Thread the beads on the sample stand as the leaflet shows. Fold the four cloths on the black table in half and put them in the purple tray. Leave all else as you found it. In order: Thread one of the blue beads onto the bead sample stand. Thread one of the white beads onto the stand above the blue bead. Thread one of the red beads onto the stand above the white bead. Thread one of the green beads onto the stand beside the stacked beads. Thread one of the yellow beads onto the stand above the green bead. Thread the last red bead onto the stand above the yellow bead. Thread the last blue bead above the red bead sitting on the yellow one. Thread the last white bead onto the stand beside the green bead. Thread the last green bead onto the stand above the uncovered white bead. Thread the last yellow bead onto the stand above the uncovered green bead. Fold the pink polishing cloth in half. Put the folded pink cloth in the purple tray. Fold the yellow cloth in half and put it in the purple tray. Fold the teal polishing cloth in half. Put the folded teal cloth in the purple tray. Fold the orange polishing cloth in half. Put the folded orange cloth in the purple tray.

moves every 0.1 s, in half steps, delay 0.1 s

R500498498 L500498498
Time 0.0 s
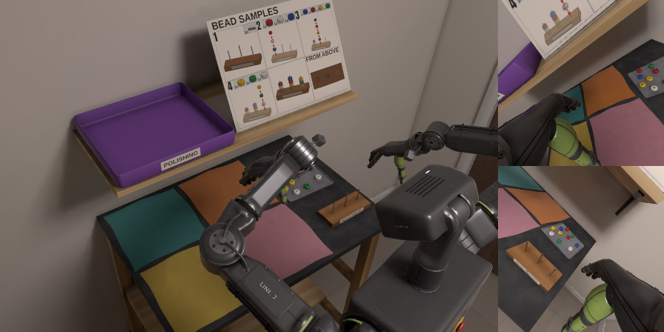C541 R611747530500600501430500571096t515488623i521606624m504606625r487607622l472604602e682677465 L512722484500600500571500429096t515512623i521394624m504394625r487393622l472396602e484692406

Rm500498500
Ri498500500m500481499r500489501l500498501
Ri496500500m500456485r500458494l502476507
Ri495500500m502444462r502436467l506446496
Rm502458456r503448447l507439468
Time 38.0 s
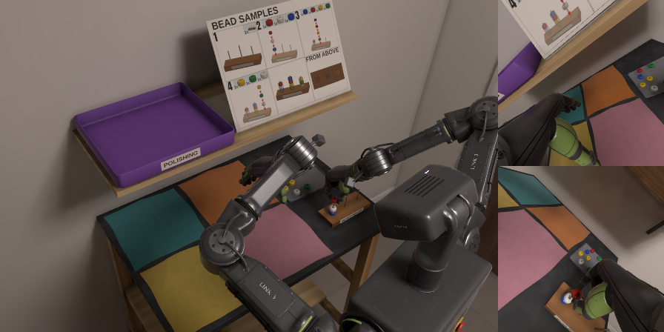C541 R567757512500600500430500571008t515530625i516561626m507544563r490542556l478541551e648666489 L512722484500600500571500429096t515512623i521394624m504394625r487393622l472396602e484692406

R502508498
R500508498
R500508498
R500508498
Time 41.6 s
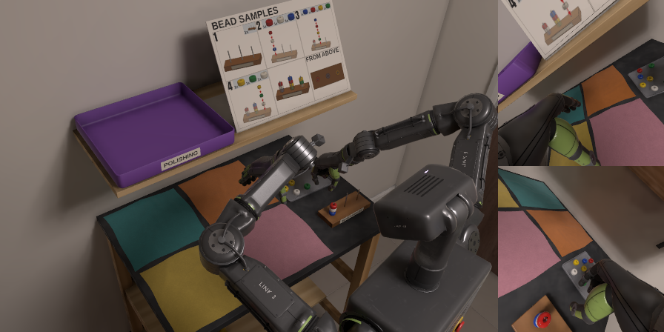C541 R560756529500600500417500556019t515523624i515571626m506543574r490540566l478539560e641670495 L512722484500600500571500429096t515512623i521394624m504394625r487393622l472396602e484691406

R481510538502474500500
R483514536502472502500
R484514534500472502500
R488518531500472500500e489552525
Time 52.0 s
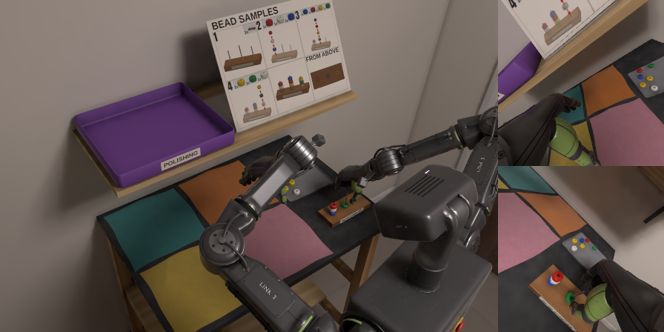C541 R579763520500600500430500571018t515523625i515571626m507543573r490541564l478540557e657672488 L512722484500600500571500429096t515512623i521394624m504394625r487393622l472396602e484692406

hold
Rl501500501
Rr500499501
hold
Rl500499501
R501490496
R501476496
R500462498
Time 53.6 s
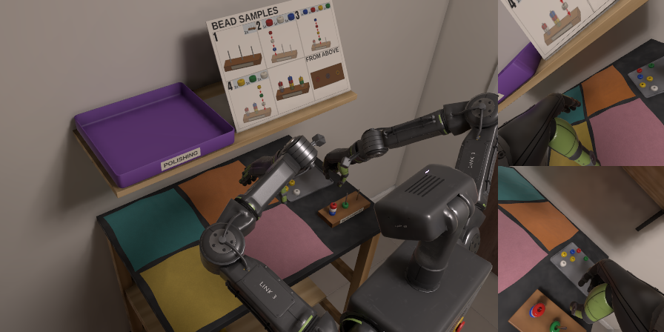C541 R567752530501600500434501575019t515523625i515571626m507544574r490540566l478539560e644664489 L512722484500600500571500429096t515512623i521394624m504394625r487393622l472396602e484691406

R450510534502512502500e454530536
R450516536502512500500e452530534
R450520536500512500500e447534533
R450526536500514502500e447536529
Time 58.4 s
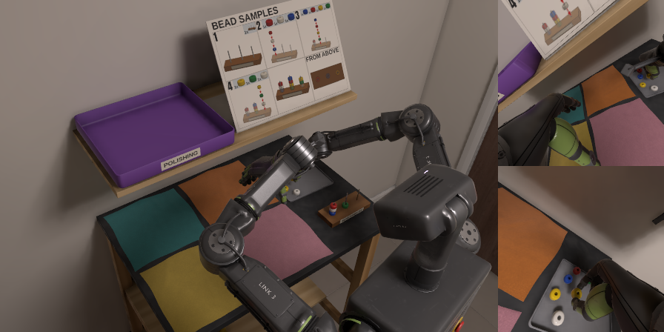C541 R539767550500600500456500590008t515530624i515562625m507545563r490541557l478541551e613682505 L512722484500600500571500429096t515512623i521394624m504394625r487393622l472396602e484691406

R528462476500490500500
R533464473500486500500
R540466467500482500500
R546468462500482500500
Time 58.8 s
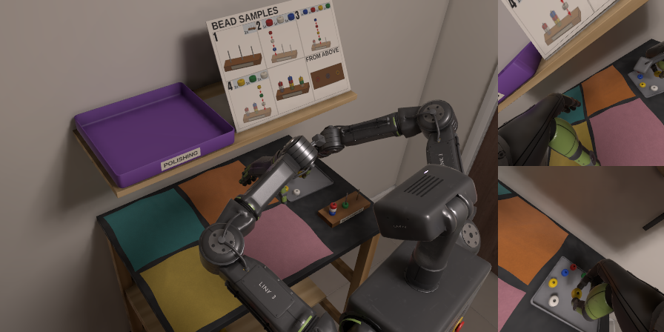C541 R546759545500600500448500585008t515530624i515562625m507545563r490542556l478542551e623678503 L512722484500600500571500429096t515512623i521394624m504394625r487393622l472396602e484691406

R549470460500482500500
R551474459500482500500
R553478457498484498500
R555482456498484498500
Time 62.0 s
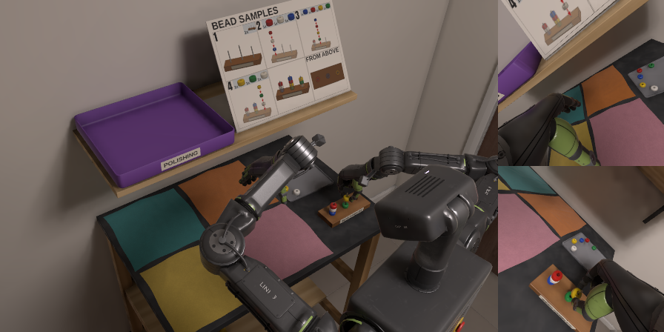C541 R579762520500600500430500571008t515530624i515562625m507545563r490542556l478542551e672714490 L512722484500600500571500429096t515512623i521394624m504394625r487393622l472396602e484692406

hold
R500498498
hold
hold
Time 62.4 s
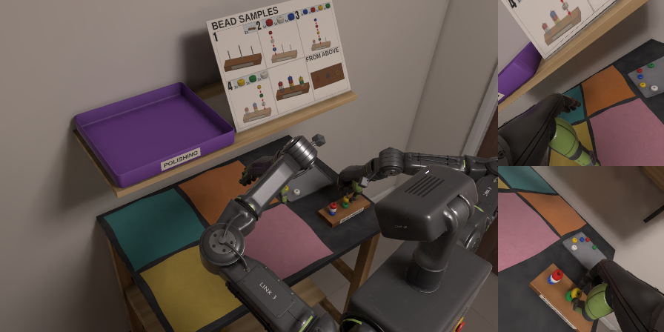C541 R580763520500600500430500571008t515530624i515562625m507545563r490542556l478542551e672716490 L512722484500600500571500429096t515512623i521394624m504394625r487393622l472396602e484692406

hold
Rt500505499i501494499
Rt501500500i500499500
Rt500498500i500502500
Rt500496500i500504500
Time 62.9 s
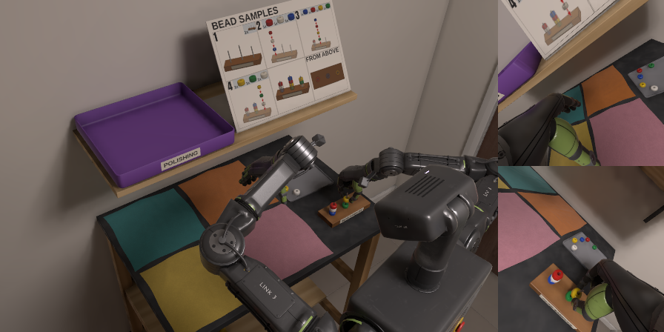C541 R580763520500600500430500571009t515529624i515563626m507545563r490542556l478542551e672716490 L512722484500600500571500429096t515512623i521394624m504394625r487393622l472396602e484692406

Rt500493500i500508500m500500502r500499502l500499501
Rm500499506r500497503l501498505
Rt500497500r500499506l500499504
Rm499500506l501498504
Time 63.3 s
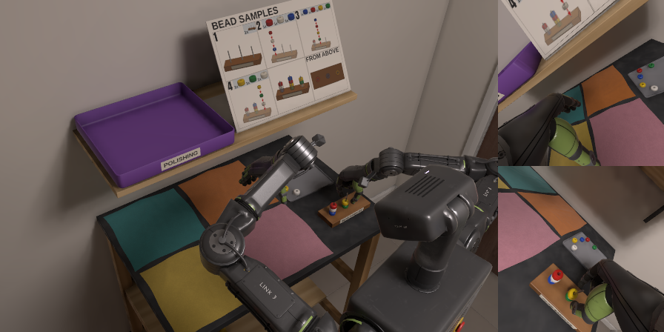C541 R580763520500600500430500571018t515523624i515569626m507545565r490541558l478540552e672716490 L512722484500600500571500429096t515512623i521394624m504394625r487393622l472396602e484692406

Rm499500505r500499503l500499504
Rm500500502r500500502l501499504
Rm500500502r500500502
Rm500500502r500500502
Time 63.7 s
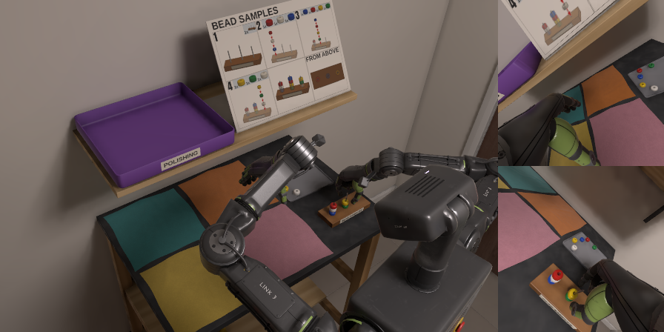C541 R580763520500600500430500571020t515523624i515571626m506544572r490539563l478539558e672716490 L512722484500600500571500429096t515512623i521394624m504394625r487393622l472396602e484692406

Rr500500502l500500501
Rr500500502
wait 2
Re502522498
Re496542499
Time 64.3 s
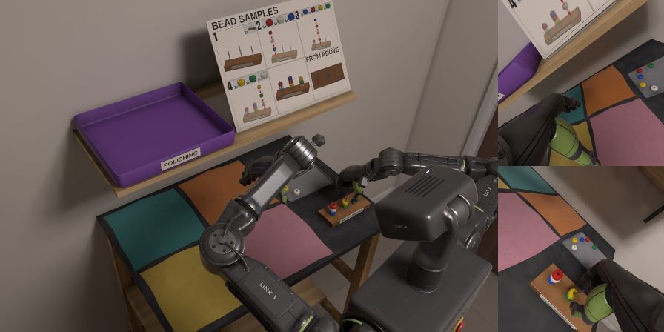C541 R580763520500600500430500571020t515523624i515571626m506544574r490540566l479539560e672716490 L512722484500600500571500429096t515512623i521394624m504394625r487393622l472396602e484692406

Re493558497
Re489568496
R498496498e485568495
Re482568493
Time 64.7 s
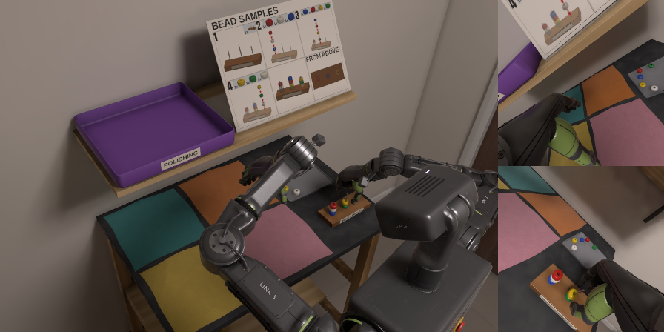C541 R580763520500600500430500571020t515523624i515571626m506544574r490540566l479539560e671728490 L512722484500600500571500429096t515512623i521394624m504394625r487393622l472396602e484692406

R499488496e485542497
R499474496
R500458498
R500450498
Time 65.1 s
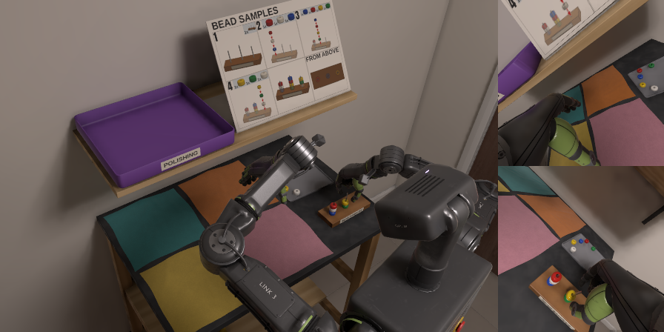C541 R579760520500600500430500571020t515523624i515571626m506544574r490540566l479539560e668736489 L512722484500600500571500429096t515512623i521394624m504394625r487393622l472396602e484691406

R489460506
R472476522500498500500
R456486537
R444492546500498502500
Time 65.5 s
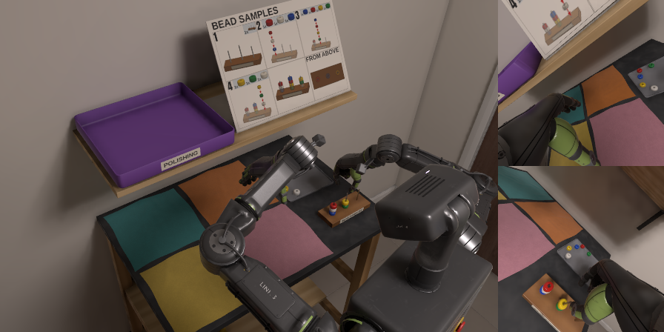C541 R576753524500600500429500571020t515523624i515571626m506544574r490540566l479539560e664733494 L512722484500600500571500429096t515512623i521394624m504394625r487393622l472396602e484691406

R440496545502496502500
R445498542502496500500
R449500541
R449504539500498502500
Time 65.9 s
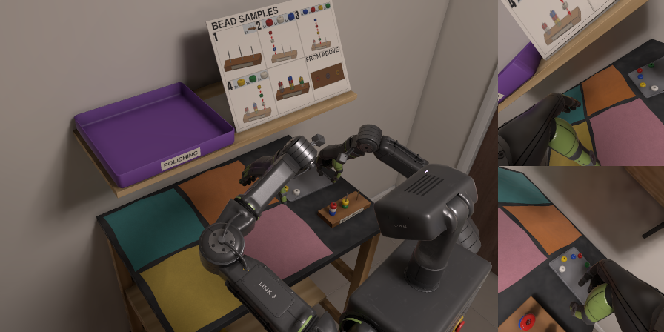C541 R563753534501600500428501569020t515523624i515571626m506544574r490540566l479539560e647740500 L512722484500600500571500429096t515512623i521394624m504394625r487393622l472396602e484691406

R451506538500496502500
R451508540
R451512540502498500500
R451516538502498500500
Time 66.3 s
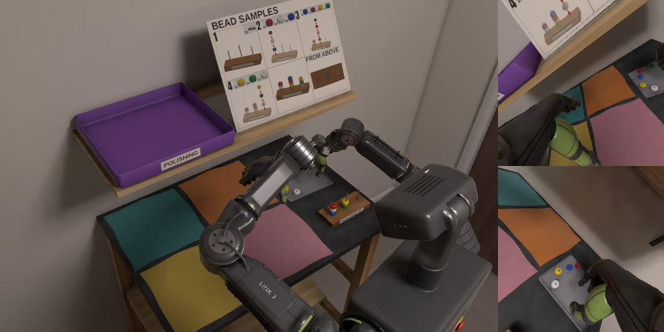C541 R552755544500600499426501568020t515523624i515571626m506544574r490540566l479539560e634742504 L512722484500600500571500429096t515512623i521394624m504394625r487393622l472396602e484691406

R451518538502498502500
R451520538502496502500
R451522540
R451526540502498502500
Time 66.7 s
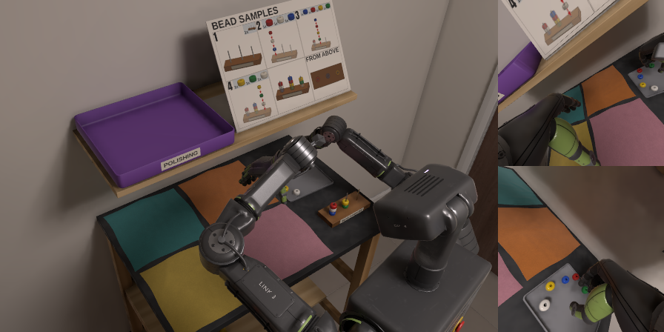C541 R541760553500600500425501566020t515523624i515571626m506544574r490540566l479539560e622743505 L512722484500600500571500429096t515512623i521394624m504394625r487393622l472396602e484691406

R454528538502498502500
R458528533500498502500
R468522525500498500500
R479516516502498500500
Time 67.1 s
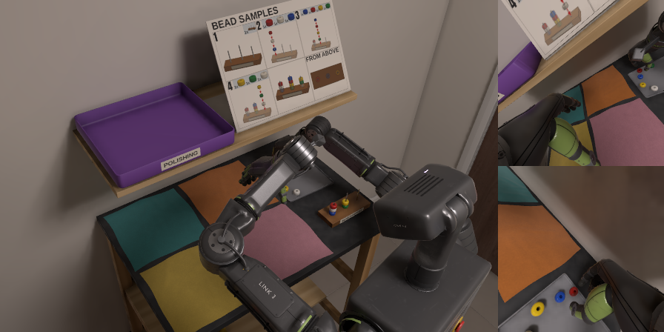C541 R531767562500600499423501564020t515523624i515571626m506544574r490540566l479539560e610742505 L512722484500600500571500429096t515512623i521394624m504394625r487393622l472396602e484691406

R489506508
R496500501
hold
hold
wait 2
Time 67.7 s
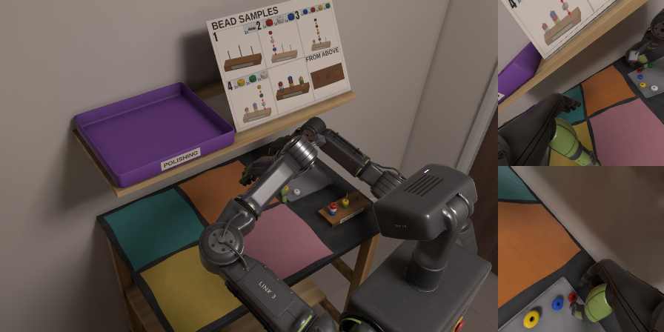C541 R529768564500600500423500564020t515523624i515571626m506544574r490540566l479539560e606741504 L512722484500600500571500429096t515512623i521394624m504394625r487393622l472396602e484691406

Re512482510
Re522468516
Re519464515
R499496496e515466511
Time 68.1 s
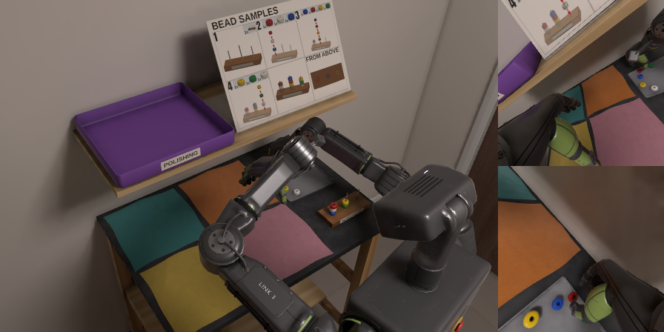C541 R529768564500600500423500564020t515523624i515571626m506544574r490540566l479539560e608737506 L512722484500600500571500429096t515512623i521394624m504394625r487393622l472396602e484692406

Re513464512
Re512466510
Re510464508
Re507466507
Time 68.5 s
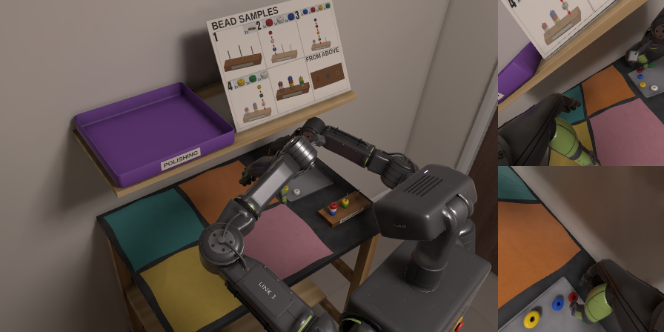C541 R529768564500600500423500564020t515523624i515571626m506544574r490540566l479539560e612730509 L512722484500600500571500429096t515512623i521394624m504394625r487393622l472396602e484691406

R500496498e507464505
Re501464506
Re501464504
Re502464502
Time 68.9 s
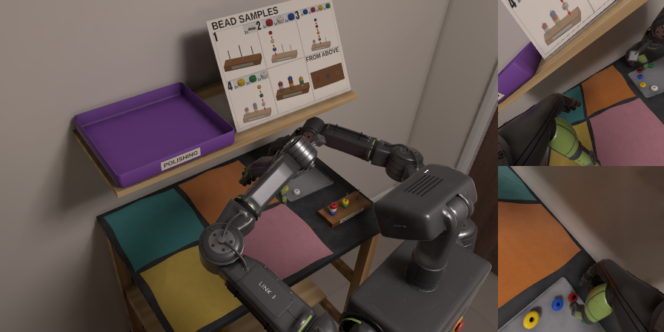C541 R529768564500600500423500564020t515523624i515571626m506544574r490540566l479539560e613721510 L512722484500600500571500429096t515512623i521394624m504394625r487393622l472396602e484691406

Re496462503
Re496466501
Re494468499 Le500500502
Re493466497
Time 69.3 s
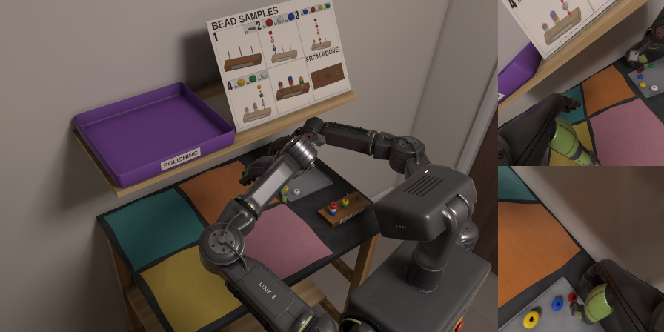C541 R529768564500600500423500564020t515523624i515571626m506544574r490540566l479539560e614713511 L512722484500600500571500429096t515512623i521394624m504394625r487393622l472396602e484691406

R502498498
Re496490499
hold
hold
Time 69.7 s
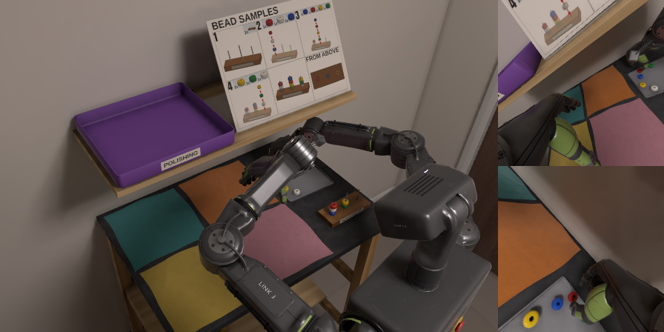C541 R529768564500600500423500564020t515523624i515571626m506544574r490540566l479539560e613708510 L512722484500600500571500429096t515512623i521394624m504394625r487393622l472396602e484691406

hold
R502500498
R504504499
R504508499
R504510499
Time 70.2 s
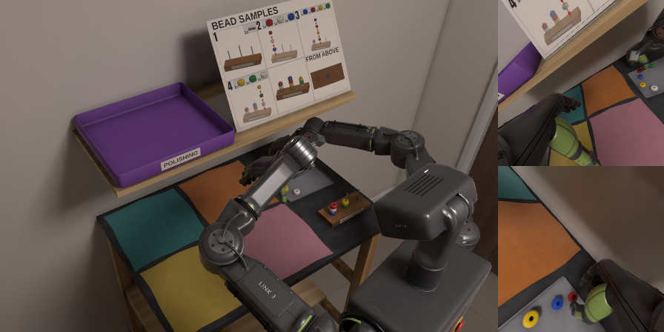C541 R530769564500600500423500564020t515523624i515571626m506544574r490540566l479539560e613709510 L512722484500600500571500429096t515512623i521394624m504394625r487393622l472396602e484691406

R504512497
R502512498
R499510496
R499506496
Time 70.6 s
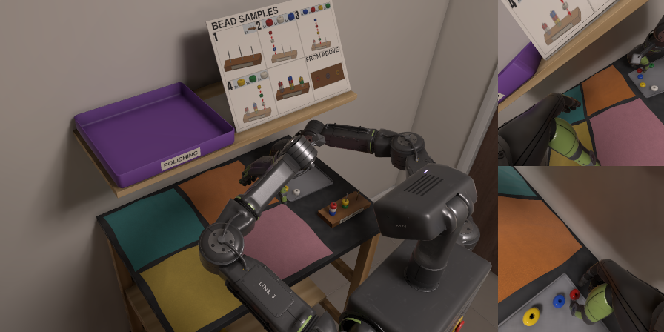C541 R530772564500600500423500564020t515523624i515571626m506544574r490540566l479539560e613710511 L512722484500600500571500429096t515512623i521394624m504394625r487393622l472396602e484691406

R499504496
hold
hold
R502498498t500504500i500493499
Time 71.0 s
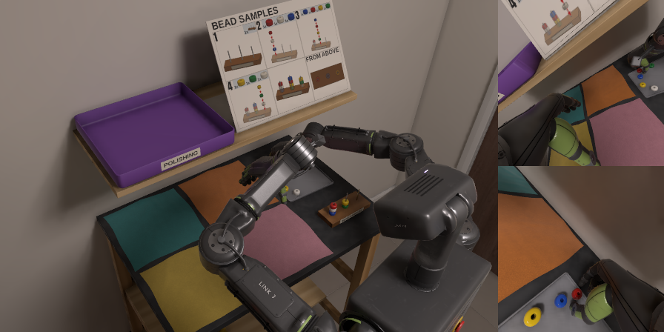C541 R530774564500600500423500564020t515523624i515571626m506544574r490540566l479539560e613711511 L512722484500600500571500429096t515512623i521394624m504394625r487393622l472396602e484691406

hold
Ri500494500
Rt500503500i500496500
Rt499503500i500495500
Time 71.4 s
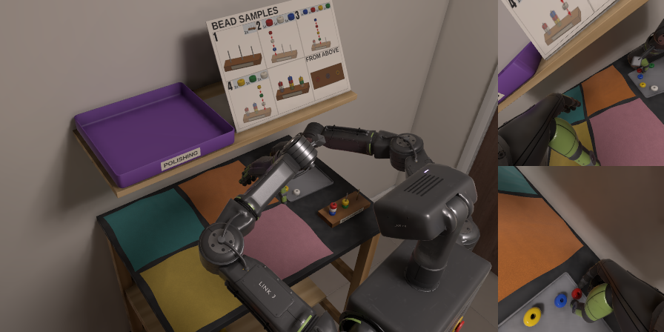C541 R530774564500600500423500564013t515527624i515566626m506544574r490540566l479539560e613711511 L512722484500600500571500429096t515512623i521394624m504394625r487393622l472396602e484691406

Ri500494500
Rt500503500i501494500
Rt500501500i500497499
Rt501505499i501493498m500499499r500501499l500500499
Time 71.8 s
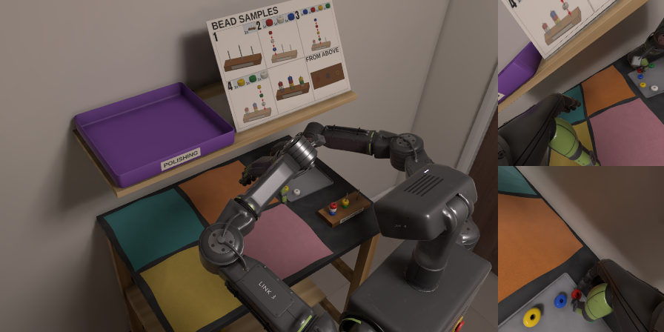C541 R530774564500600500423500564010t515529624i515563626m506544574r490540566l479539560e613711511 L512722484500600500571500429096t515512623i521394624m504394625r487393622l472396602e484691406

Rt501509498i501489496m500500497r500500497l501500497
Rt501511497i502488496
R501498496t501511497i502486496m500500497r500500497l501501497
Ri502487496m500500497r500500497l501501497
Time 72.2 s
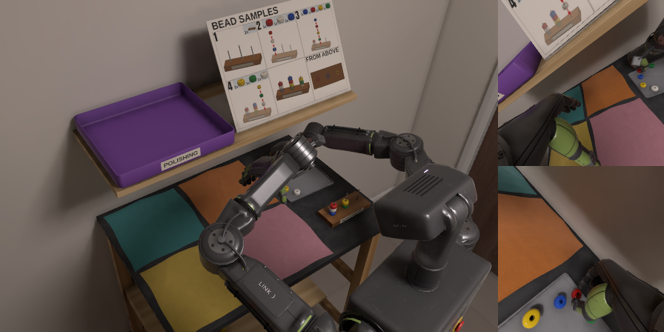C541 R530774564500600500423500564008t515530624i515562626m506544571r490540563l479539557e613711511 L512722484500600500571500429096t515512623i521394624m504394625r487393622l472396602e484691406

Rm500500497r500500497
Rm500500497r500500497l500500498
Rm500500497r500500497l500500498
hold
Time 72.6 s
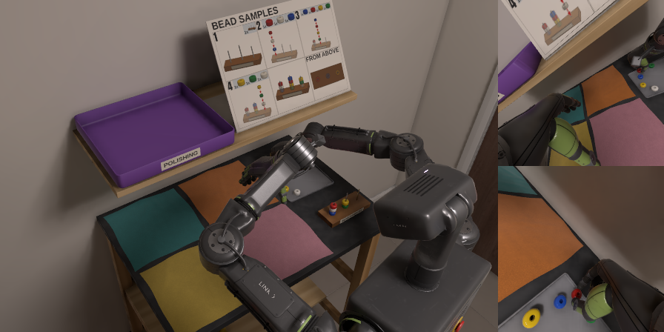C541 R530774564500600500423500564007t515531624i515562626m506544568r491540560l479540554e613711511 L512722484500600500571500429096t515512623i521394624m504394625r487393622l472396602e484691406

Rm500500497r500501498l500501498
R501488496
R501478496m500500497
R501466496m500501498r499501499l500501499
R505462493
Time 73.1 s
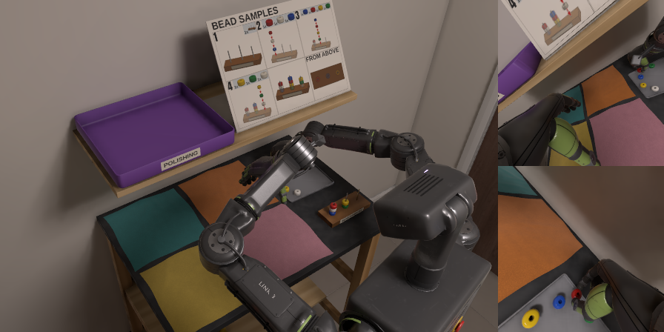C541 R530771564500600500423500564008t515530624i515561626m507544564r491541557l479541552e614709511 L512722484500600500571500429096t515512623i521394624m504394625r487393622l472396602e484691406

R510462490500502500500
R515464485r500501499
R522468477500502500500
R529470472e538480498
